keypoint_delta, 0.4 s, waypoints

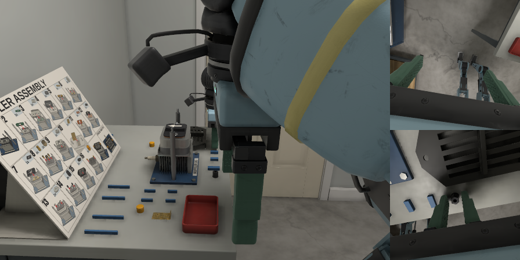R 63 453 965, 0 100 0, 5 0 100, 24. L 43 190 288, 0 100 0, 1 0 100, 110. Base. Camera 471, 0 39 92, 100 0 0

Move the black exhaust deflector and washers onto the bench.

R500488500 L500500500 B500500500
